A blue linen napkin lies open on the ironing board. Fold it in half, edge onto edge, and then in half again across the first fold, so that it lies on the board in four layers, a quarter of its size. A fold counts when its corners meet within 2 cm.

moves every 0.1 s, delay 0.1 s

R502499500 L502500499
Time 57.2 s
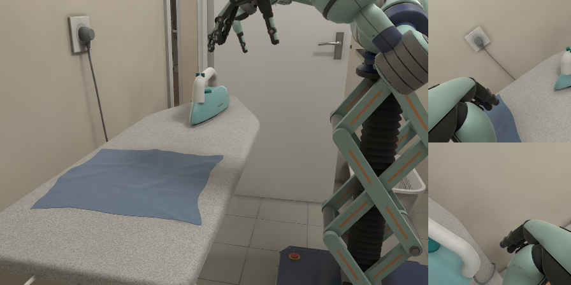C521 R510537579500600500403500523096t515488623i521606624m504606625r487607622e569487650 L517519465499600499597500478096t515512623i521394624m504394625r487393622e590527424

L497503499500501501500t500497501i500503501m500504500r500504500
L488510497501500503500t500493501i500507501m500507500r500507500
L477519495501500505500t500490501i500510501m500510500r500510500
L468525492502500506500t500489500i500510500m500511500r500510500
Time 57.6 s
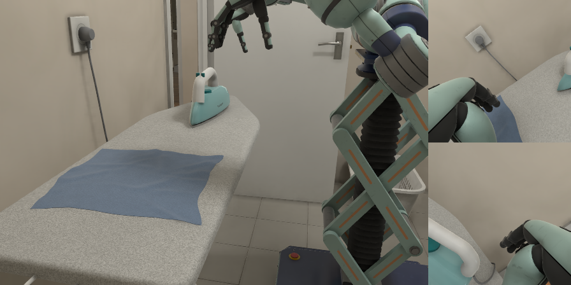C521 R510537579500600500403500523096t515488623i521606624m504606625r487607622e569487650 L513522465497600500597503478092t515507624i521400626m504399625r488399622e590529424

L463529491502501507500t500495501i500502500m500502500r500506500
L461532491502501508500t500479501i500511501m500506500r500505500
L461533491502500509500t500498500i500502500m500502500r500502500
L462534491502500509500t500495500i500503500m500503500r500502500
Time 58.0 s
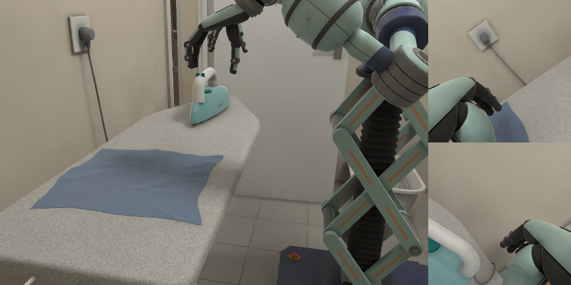C521 R510537579500600500403500523096t515488623i521606624m504606625r487607622e569487650 L496534462488599503596513477067t515491626i521411626m504407625r488408622e590533426

L462535491502500509500t501480497i500512499m500509499
L463537491502500508500t500504499i500499499m500501500
L464539491502500509500t500510499
L465539492502500509500i500492500e479520518
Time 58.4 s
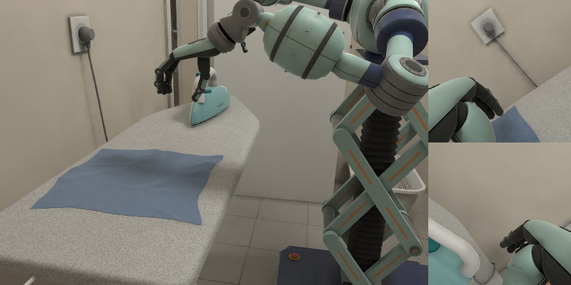C521 R510537579500600500403500523096t515488623i521606624m504606625r487607622e569487650 L478549458477597506594524477058t515486625i521415625m504412625r488409622e588538428

L467540493502500508500e478522521
L470539493501500507500
L475537495
L479532496
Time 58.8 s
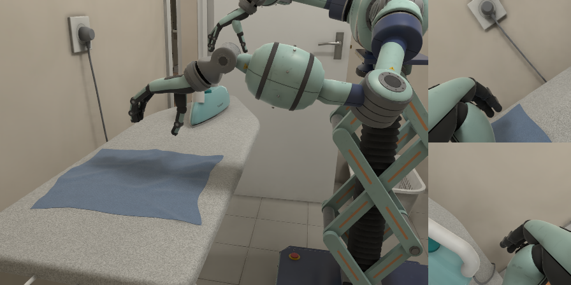C521 R510537579500600500403500523096t515488623i521606624m504606625r487607622e569487650 L464565455468594508592533478073t515497624i521409626m504409625r488409622e583546434

L484526496
L488522497500500501500
L493517498
L498512499
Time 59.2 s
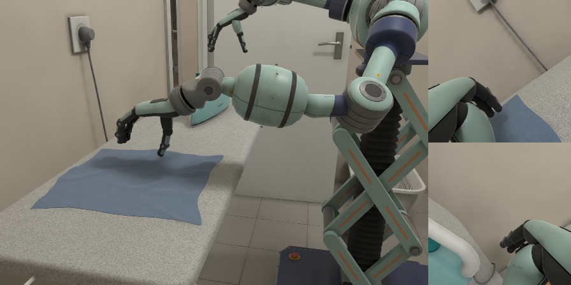C521 R510537579500600500403500523096t515488623i521606624m504606625r487607622e569487650 L456576454467594509591534477073t515497624i521409626m504409625r488409622e578551440

L502509499
L503508499
L503509499
hold
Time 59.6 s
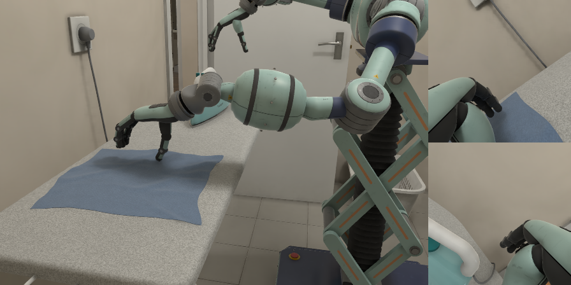C521 R510537579500600500403500523096t515488623i521606624m504606625r487607622e569487650 L456578454467594508591534477072t515496624i521409626m504409625r488409622e577552441

hold
R504499491495501497500t500502501i500498501m500498500r500498500 L507508507t499502500
R509497482490501494500t500505501i500495501m500494500r500495500 L514508515
R514496475486502491500t500508501i500492501m500491500r500492500 L519507522t502504501
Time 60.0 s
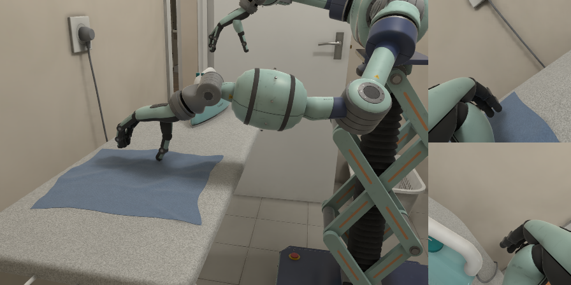C521 R511537577503600495403504524096t515489623i521604625m504605625r487605622e569488650 L457578456467594508591534477069t510493624i521409626m504409625r488409622e577552441

R517495473484503490500t500510501i500491500m500490500r500490500 L523507526t507507501
R518497472483504489500t500506500i500495500m500495500r500490500 L524506528t508509501
R518499473483505489500t500505500i500495500m500495500r500495500 L525507528t509510500
R518501473484505488500t500502500i500499500m500499500r500497500 L524507527t510511500
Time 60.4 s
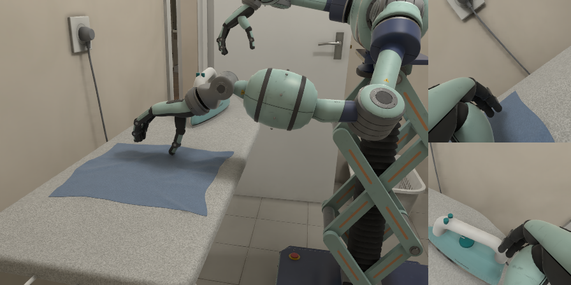C521 R518535565516595473406523525081t515499624i521595625m504595625r488593622e567491649 L465578466467594507591534477068t510492625i521409626m504409625r488409622e583554439

R518501473484505488500t500511501i500493501m500496500 L524507527t511511499
R519501474485505488500t500501500i500499500m500499500 L525507527502500500500t511511499
R519501476485506487500t500505500i500497500m500498500 L525507528t511511499
R518500476485506487500t501515499i500492500m500495500 L525506527t510510499
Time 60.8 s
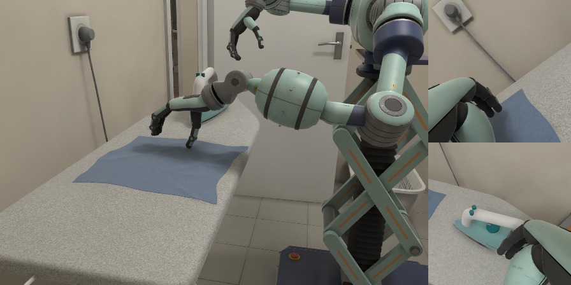C521 R526535554529582451414545525071t515505625i521590626m504592625r488592622e566497647 L474578476466594508591535477071t513495625i521409626m504409625r488409622e589558439

R518501476486507487500t500499500i500501500m500499500 L524506527
R517502477487507487500t500494500i500503500 L522506525t508510498
R517502478487507486500 L521506523
R517502479487507486500 L518506519501500500500t506508499
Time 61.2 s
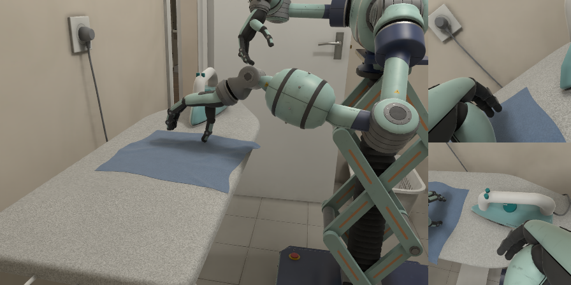C521 R533535544537564433427565522070t515506625i521590626m504591625r488592622e565505646 L482578486466594508591535477074t518498624i521409626m504409625r488409622e593562441

R516502480488507486500 L514505514t504507499
R515501481488507485500 L509500508
R514501481488507485500 L505493504t504506499
R513502482489508485500 L502484500t502504500
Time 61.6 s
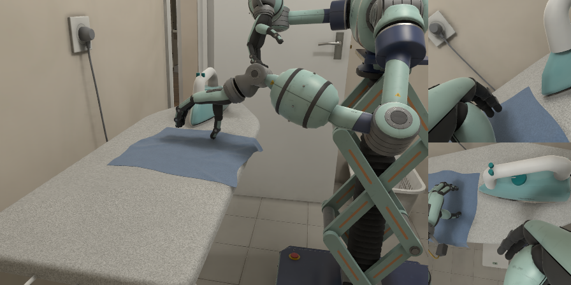C521 R540535535541543419445582515072t515504625i521591626m504591625r488592622e564513644 L486578491467594508591534477078t520502624i521409626m504409625r488409622e595565442

R513502483490508485500 L503476496t496497501
R513501484490508484500 L511478485502502503500t494494501
R513501484490508484500 L520482472504505506500t495494501e522489484
R512501484491508484500 L525485463505507508500e534489482
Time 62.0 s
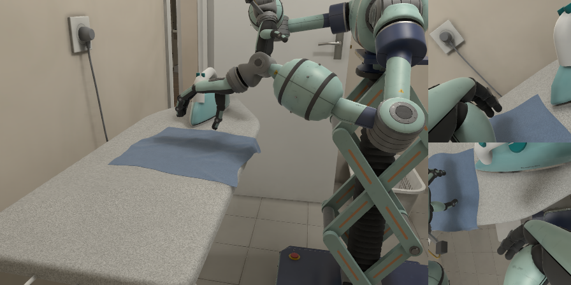C521 R544534528538521410467594507072t515504625i521591626m504591625r488592622e565522643 L488570488464593510590537476076t517500624i521409626m504409625r488409622e596562439

R511500485491507484500 L526486459505507509500t499498500e535489485
R509500487491507484500 L525487459504507509500e533489488
R507500488491508484500 L524488459504506508500e530491492
R506500489492508483500 L523490458505506508500e525496497
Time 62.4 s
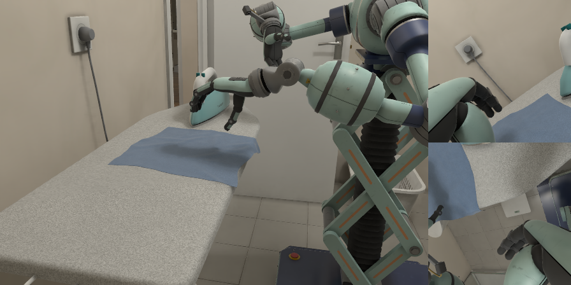C521 R548534522531500405490599497072t515504625i521591626m504591625r488592622e566530641 L498564472455587520581549469073t515497624i521409626m504409625r488409622e615557433

R506500489493508483500 L522494457505507509500e519505504
R505500489493507483500 L521497456505507509500e510513511
R505500490493507483500 L520500456505508509500e501517514
R503500491493507482500 L518505456504508509500e492517513
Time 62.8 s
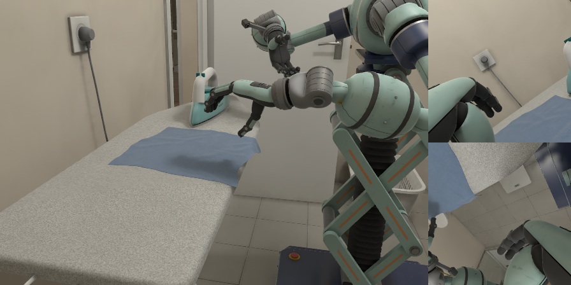C521 R549533517518484403514598486072t515504625i521591626m504591625r488592622e568538639 L507562455447579531571561465073t515497624i521409626m504409625r488409622e627560435

R503500492493507482500 L516509456504508509500e486514510
R502499492493507483500 L515512457504507509500e481509505
R501499492494507483500 L514513458504507508500
R500499493495507482500 L512513463503506507500
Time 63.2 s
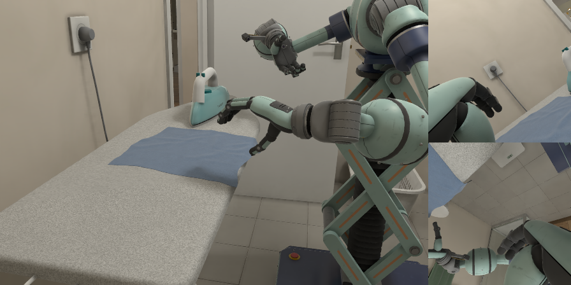C521 R548533514503471404536590474072t515504625i521591626m504591625r488592622e571545638 L513565437441569542558572462073t515497624i521409626m504409625r488409622e626566441

R500499494494507482500 L510511469503505506500
R500499495494506482500 L508510475502504505500
R499499495495505483500 L506507481502503503500
R499498497497504489500 L504503490
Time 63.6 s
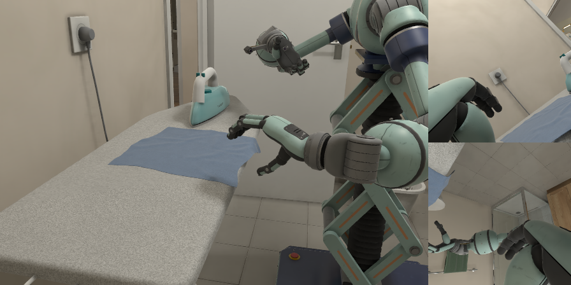C521 R547532512486465407555575463072t515504625i521591626m504591625r488592622e573551636 L516570425438562549548579462073t515497624i521409626m504409625r488409622e619567440

hold
hold
hold
L501500500
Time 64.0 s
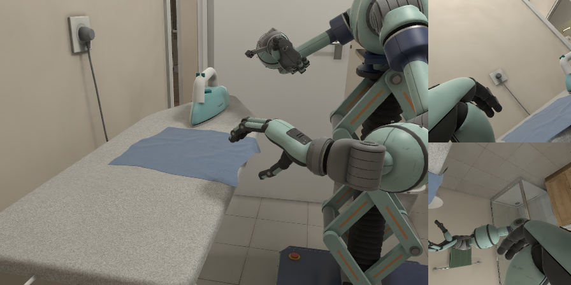C521 R546532511481465408559570461072t515504625i521591626m504591625r488592622e574552636 L517570423439561550548579462073t515497624i521409626m504409625r488409622e618566440

R502499499
R504499498
hold
hold
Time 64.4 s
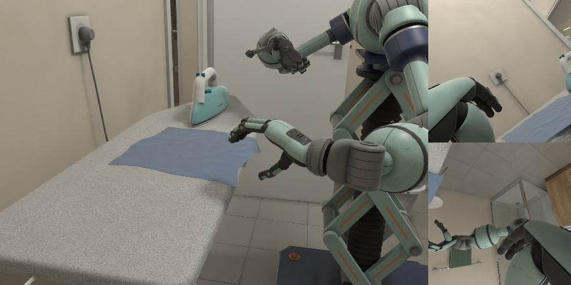C521 R547532511481465408559570461072t515504625i521591626m504591625r488592622e574552636 L517570423439562550548579462073t515497624i521409626m504409625r488409622e618566440

hold
R500498498498502493500t500495500i500505500m500505500r500504500 L491496505498500498500t500504500i500496500m500496500r500496500
R498497496496504485500t500491500i500508500m500508500r500508500 L481493510495499494500t500507500i500493500m500493500r500493500
R497497496495506481500t500491500i500508500m500508500r500508500 L471490515493497491500t500508500i500491500m500491500r500491500
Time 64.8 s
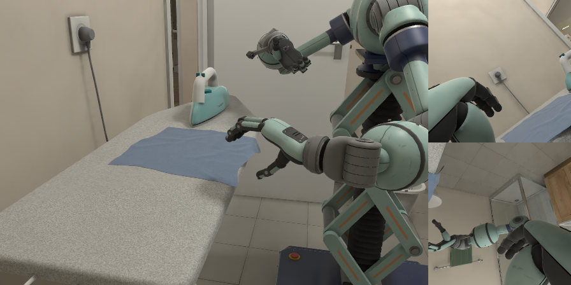C521 R546532511477464409563566458078t515501625i521594626m504594625r488594622e574553636 L514570425440564548550577460077t515499624i521407626m504407625r488406622e617566439

R497497497496506482500 L467490518492497490500e482482486
R497498497496506482500 L464492520492497490500i500498500e477479485
R497498497495505482500 L463497521492497490500t500501500e472478487
R497499497495505481500 L465502520493497491500e469479490
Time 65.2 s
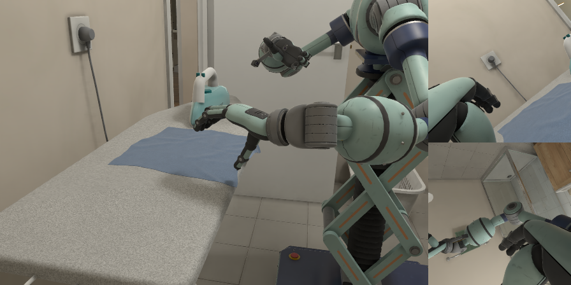C521 R543531510461467414574544449092t515493625i521600626m504600625r488600622e576555635 L500567432449577538562564455091t515506624i521400626m504400625r488399622e612559434

R496500497496505481500 L469507517493497491500
R496501498496505481500 L478513513494498493500
R496501498496505482500 L486517508496498495500
R496502498496505482500 L494518504
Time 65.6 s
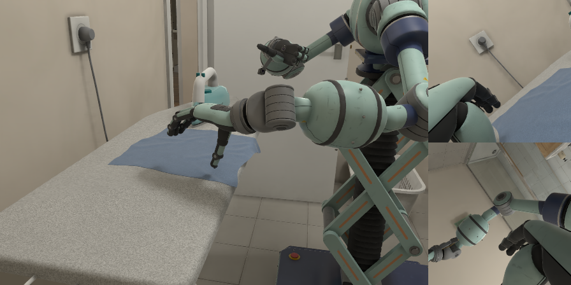C521 R540532509447475419579519442091t515493625i521600626m504600625r488600622e577557634 L488571438458586529571552452092t515507624i521400626m504400625r488399622e604552431

R496502498496504482500 L499515501
R496503498496504481500 L504509501
R496504497497504481500 L509506501
R495506496497504481500 L511505501500500500500
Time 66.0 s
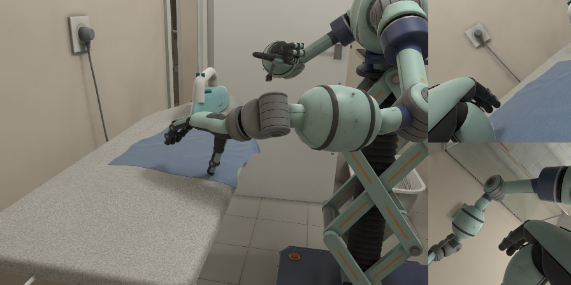C521 R538534509437486424577494437091t515493625i521600626m504600625r488600622e577557635 L487575439458587528572550452090t513505625i521400626m504400625r488399622e602553432

R495507496497504481500 L512505501
R496507496496504481500 L512504501t504506499
R497507496496504482500 L512503501t505508499
R497509496497504482500 L508498501t505510498
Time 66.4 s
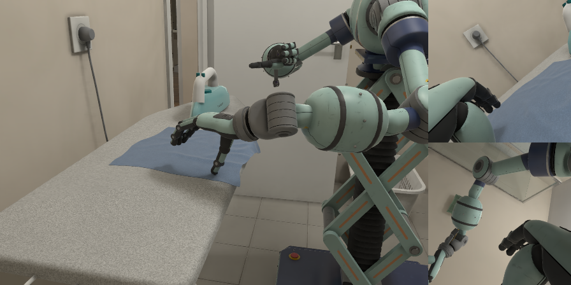C521 R535538508431501428569469434091t515493625i521600626m504600625r488600622e575554636 L490576439458587527572550451086t512501625i521400626m504400625r488399622e606554431

R496509496497504481500 L505492500t505510498
R496510495497504481500 L504484500t504508498e493491495
R498511495496504481500 L507478498501500501500t499500500
R499512496497504481500 L514480491503501504500t498497501
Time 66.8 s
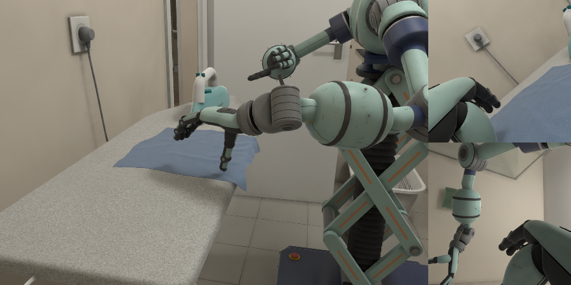C521 R532544506429517431554450432091t515493625i521600626m504600625r488600622e573551635 L492572439459587527572550452096t518511624i521400626m504400625r488399622e608553430

R499512496497504481500 L521486484505502507500t498496501
R498512495497504481500 L526493479507503508500
R498515494496503481500 L527496478507503509500
R499515495496503481500 L528499478507503509500
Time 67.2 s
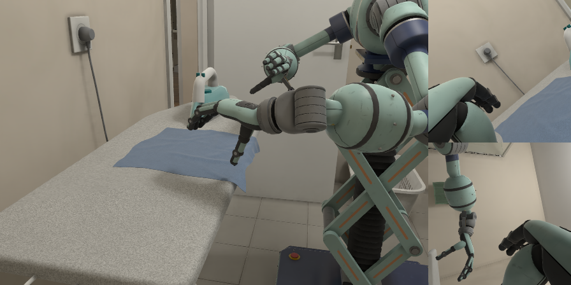C521 R531551505433533434534434433091t515493625i521600626m504600625r488600622e572550633 L500566432451580535565560454092t516507625i521400626m504400625r488399622e612556432

R500515495497503481500 L528502478507502509500
R500515495497504481500 L528508479507502508500e499508506
R501517495497504481500 L526514480507503508500
R502518494497503481500 L522521483506503508500
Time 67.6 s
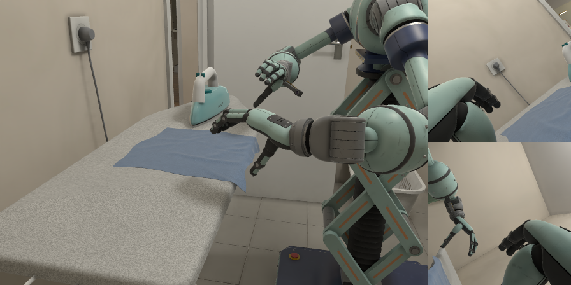C521 R530558503441548435510424435091t515493625i521600626m504600625r488600622e572552631 L511568424443570544555572458092t516507625i521400626m504400625r488399622e616561436

R501517494497503481500e500502493 L516526488505502507500
R502518494498504481500e499501493 L507528495503501504500
R503518494498504481500e500503493 L500527500
R504519494497503481500e502505492 L496522503
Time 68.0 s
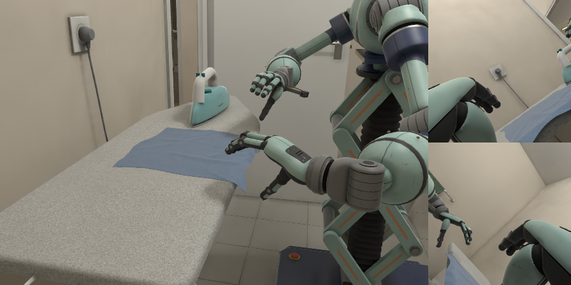C521 R531567500453560435486423438091t515493625i521600626m504600625r488600622e573553628 L516578420438561549548579461092t516507625i521400626m504400625r488399622e614565439

R504519494497503482500e503506492 L496516503
R501523492499502489500 L498507502
R497528490500501496500
R495527489 L501499500
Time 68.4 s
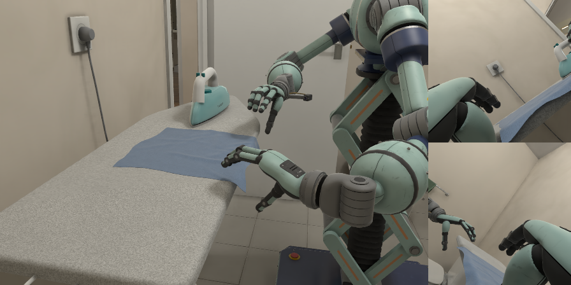C521 R532576497464567435468426441091t515493625i521600626m504600625r488600622e574556624 L514584420439561549548579461092t516507625i521400626m504400625r488399622e611566440

R495526491
R497521492
R498516495
R499508497
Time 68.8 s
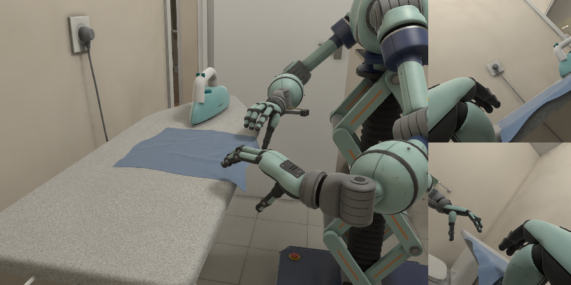C521 R529587494464567435468426442091t515493625i521600626m504600625r488600622e580565618 L514584420439562549548579461092t516507625i521400626m504400625r488399622e611566440

hold
hold
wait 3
R501498500 L502499501
hold
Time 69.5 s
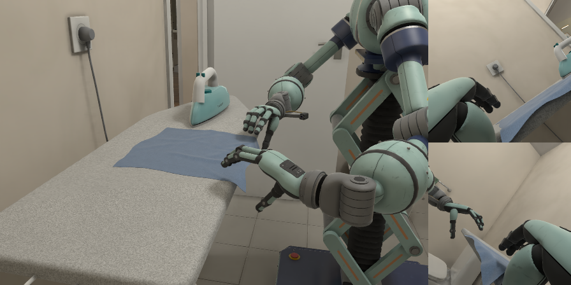C521 R529588493464567435468426442091t515493625i521600626m504600625r488600622e582566616 L514584420439562549548579461092t516507625i521400626m504400625r488399622e611566440

L502499500
hold
hold
R497503497500504500500m500498500r500499500 L498501503t499499500i500501500m500502500r500502500
R492506493500508500500t500501500m500499500r500498500 L495503507t499496500i500504500m500505500r500505500
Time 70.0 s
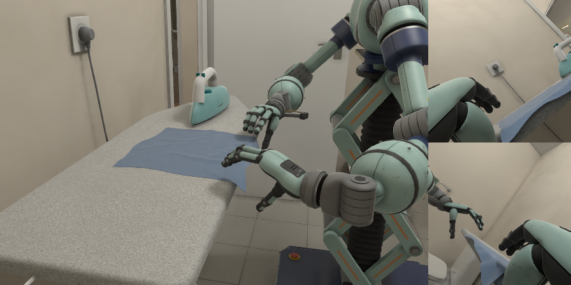C521 R529588493463567435468426442091t515493625i521600626m504600625r488600622e581566616 L514584420439562549548579461092t516507625i521400626m504400625r488399622e611566440

R487507486500510500500t500510502i500495501m500497500 L490505510t500496500
R485504481500511500500t500499500i500500499m500499500 L487504511t500496500i500504500m500505500r500505500
R487502480500510500500t500500499i500499500e508503465 L487503511t500496500i500503500
R490500482500508500500t500511501i500495501m500496500e504498470 L489501510t500490501i500505501m500503500
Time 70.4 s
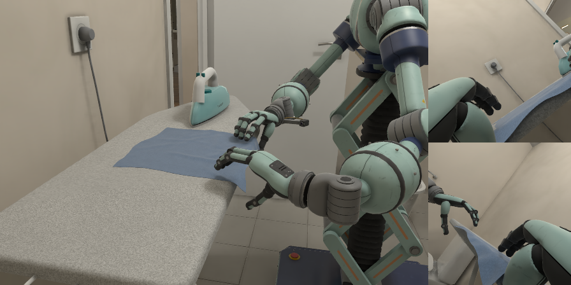C521 R522591487455567441459426447086t515497626i521598626m504598625r488599622e586571606 L509586425439562549548579461081t515502625i521405626m504406625r488405622e609568442

R494499488500505501500t500497499i500499500m499500500e499495479 L493500508t500501500i500499500m500501500
R497498492t500497499i500501499m500499500r500499500 L495499505t500498500i500501500m500501500
Ri500503499m500502500 Lt500488500i500506500m500504500
L500499501t500501499i500500499m500499500
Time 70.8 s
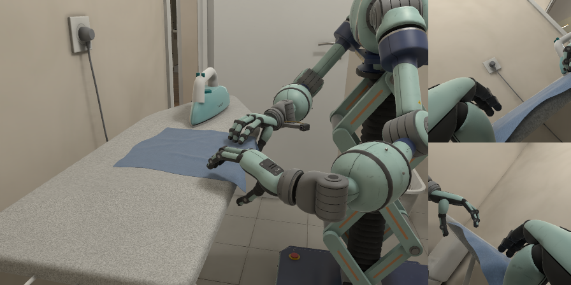C521 R519591483451567444456425450085t515497625i521597626m504596625r488598622e587570598 L506586427439562549548579461075t515498625i521407626m504408625r488406622e607569443

hold
R502498500
hold
R502497500t500503500i500497500m500497500r500497500 L502499500t500496500i500505500m500504500r500503500
